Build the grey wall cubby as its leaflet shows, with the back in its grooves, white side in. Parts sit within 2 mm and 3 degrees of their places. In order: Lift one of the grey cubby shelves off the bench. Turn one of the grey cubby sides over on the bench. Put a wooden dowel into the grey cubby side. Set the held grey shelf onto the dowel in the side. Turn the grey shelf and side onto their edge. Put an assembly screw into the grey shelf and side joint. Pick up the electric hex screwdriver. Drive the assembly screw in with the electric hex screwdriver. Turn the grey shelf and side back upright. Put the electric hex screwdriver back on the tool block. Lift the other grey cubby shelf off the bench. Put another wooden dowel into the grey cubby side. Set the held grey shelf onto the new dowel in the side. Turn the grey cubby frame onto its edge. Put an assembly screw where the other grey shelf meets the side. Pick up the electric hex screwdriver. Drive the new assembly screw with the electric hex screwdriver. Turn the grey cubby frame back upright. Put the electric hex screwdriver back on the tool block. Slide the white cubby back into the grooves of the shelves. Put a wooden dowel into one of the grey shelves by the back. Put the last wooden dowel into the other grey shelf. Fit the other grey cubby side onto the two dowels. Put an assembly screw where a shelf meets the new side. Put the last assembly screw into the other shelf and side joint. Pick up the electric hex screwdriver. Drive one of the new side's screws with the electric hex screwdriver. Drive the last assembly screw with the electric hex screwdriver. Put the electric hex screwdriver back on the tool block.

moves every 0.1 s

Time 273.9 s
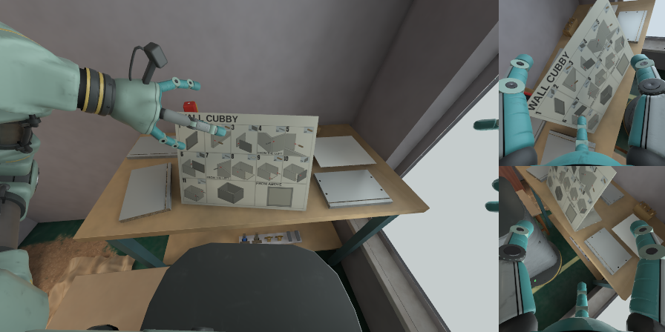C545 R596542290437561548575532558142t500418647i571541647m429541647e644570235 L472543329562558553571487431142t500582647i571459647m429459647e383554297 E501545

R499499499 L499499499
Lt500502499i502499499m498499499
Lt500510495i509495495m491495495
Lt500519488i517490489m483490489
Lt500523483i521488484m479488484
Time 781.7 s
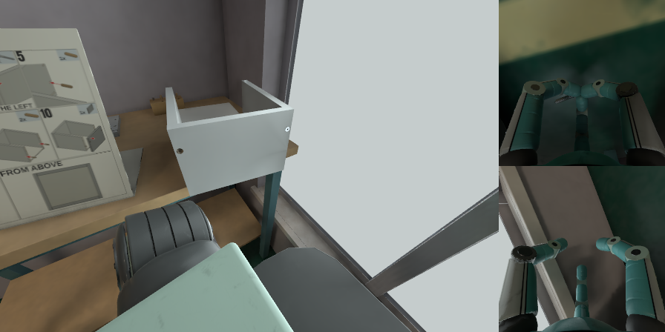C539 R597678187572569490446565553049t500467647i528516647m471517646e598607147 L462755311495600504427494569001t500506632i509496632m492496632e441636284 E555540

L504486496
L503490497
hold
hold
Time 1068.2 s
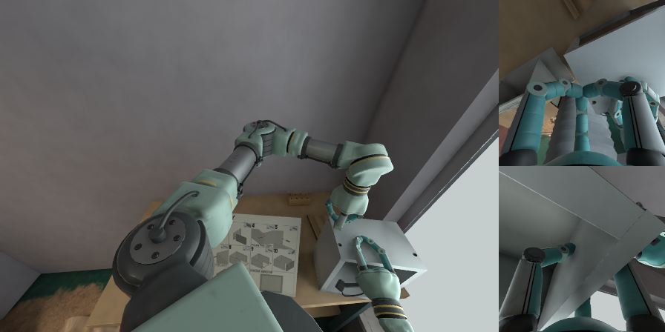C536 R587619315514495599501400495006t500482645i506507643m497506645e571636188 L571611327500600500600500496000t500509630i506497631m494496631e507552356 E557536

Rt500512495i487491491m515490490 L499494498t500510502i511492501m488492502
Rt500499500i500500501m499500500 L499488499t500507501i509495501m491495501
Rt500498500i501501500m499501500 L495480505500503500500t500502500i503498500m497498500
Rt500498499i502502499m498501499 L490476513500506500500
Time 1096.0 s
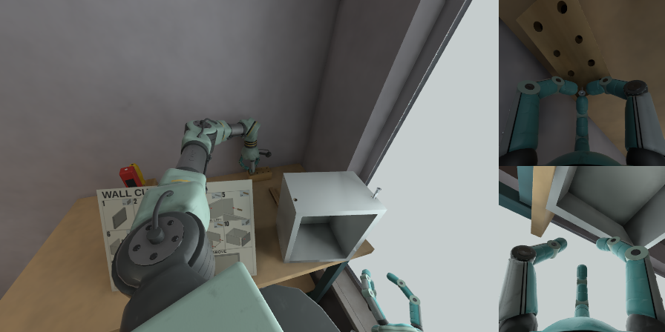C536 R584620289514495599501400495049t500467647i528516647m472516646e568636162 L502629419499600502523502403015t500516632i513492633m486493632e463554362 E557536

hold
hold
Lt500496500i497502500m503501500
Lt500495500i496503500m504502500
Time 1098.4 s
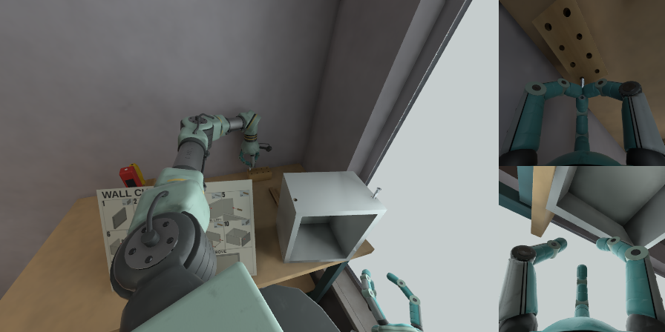C536 R584620289514495599501400495049t500467647i528516647m472516646e568636162 L502620419499600502523502403002t500509631i507496631m491495631e461550361 E557536

L505457481
L508451468501500500500
L510447458502499500500
L512446448503499500500
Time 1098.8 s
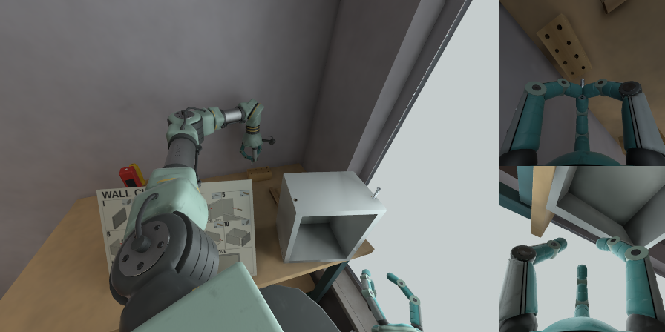C536 R584620289514495599501400495049t500467647i528516647m472516646e568636162 L504608412500600503523503403002t500509631i507496631m491495631e455546360 E557536

L513446443504498500500
L513447439504497499500
L514447437505497498500i495502497m505504496
L514448434504497498500
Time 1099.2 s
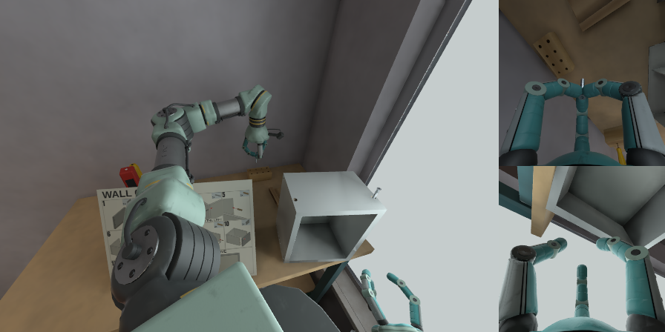C536 R584620289514495599501400495049t500467647i528516647m472516646e568636162 L509592395500600508525507403002t500509631i507496631m491496631e447543357 E557536

L515449432504498497500
L516451429503498497500
L517453428503498497500
L518455426502499498500
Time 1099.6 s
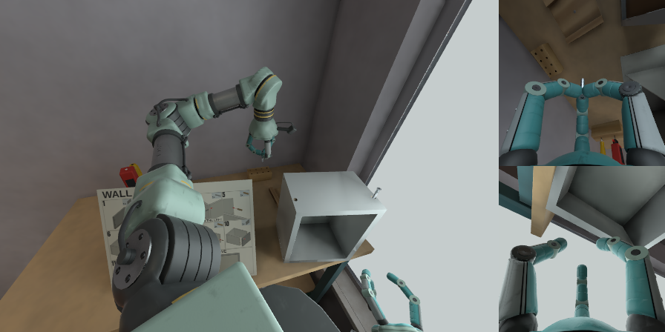C536 R584620289514495599501400495049t500467647i528516647m472516646e568636162 L514576372504599513528511405002t500509631i507496631m491496631e445540357 E557536

L519457425
L520459424499501499500e527468501
L522461423498501500500
L523465423496502501500
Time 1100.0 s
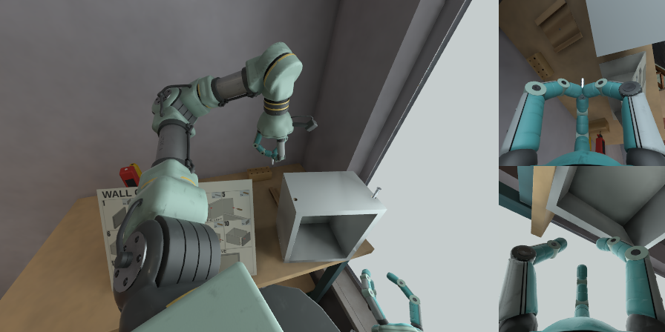C536 R584620289514495599501400495049t500467647i528516647m472516646e568636162 L520564350505599513528511405002t500509631i507496631m491496631e452531357 E557536

L524469423494503502500
L524477424492504503500
L523485428490504504500
L520498439490503504500
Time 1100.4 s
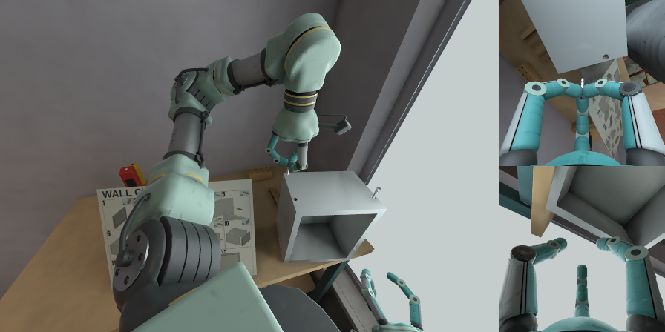C536 R584620289514495599501400495049t500467647i528516647m472516646e568636162 L527557328502600507524506403002t500509631i507496631m491496631e466522357 E557536

L515508454491502503500
L509515471
L504515484496501501500
L501510493
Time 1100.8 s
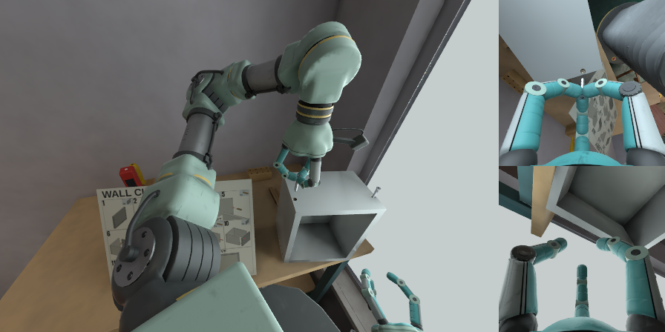C536 R583620289514495599501400495049t500467647i528516647m472516646e567636162 L530561319500600501523501403002t500509631i507496631m491496631e475522358 E557536

hold
L500501498
L500500498
hold
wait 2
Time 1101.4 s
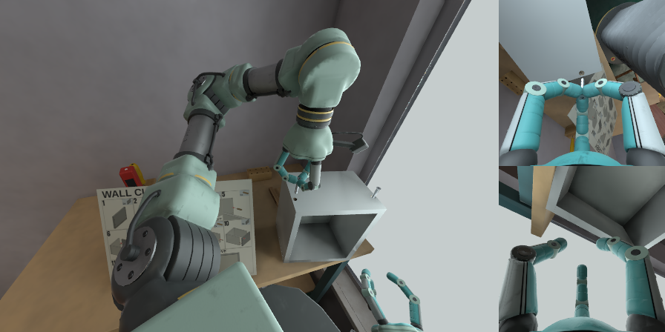C536 R583620289514495599501400495049t500467647i528516647m472516646e568636162 L530562319500600500523500403002t500509631i507496631m491496631e476523358 E557536

hold
L500500498
L500503498501500500500i496503497
L501506498502500501500
L501509499503500501500
L502509499503500502500
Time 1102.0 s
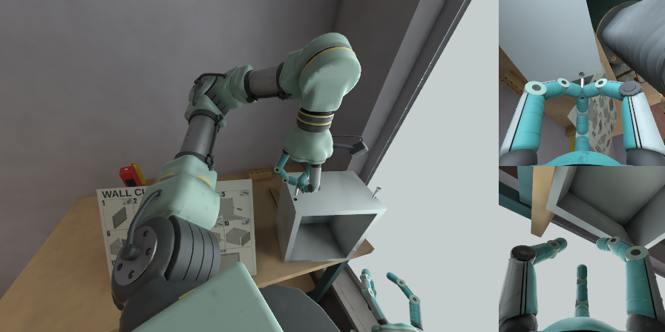C536 R583620289514495599501400495049t500467647i528516647m472516646e568636162 L530564319499600501523501403002t500509631i507496631m491496631e477524358 E557536

L501508499
hold
hold
hold
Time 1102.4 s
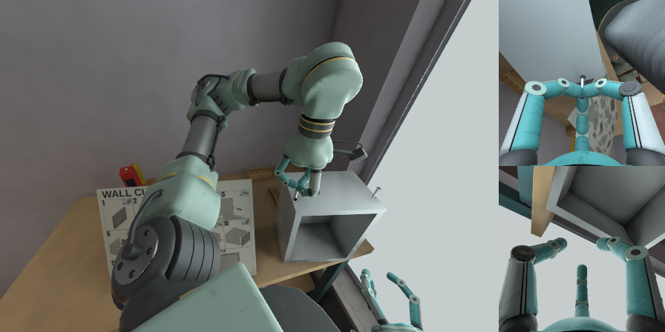C536 R583620289514495599501400495049t500467647i528516647m472516646e567636162 L531566319498600503523503403002t500509631i507496631m491496631e478524358 E557536

hold
L500500498
L500502498
L500504498
L500505498
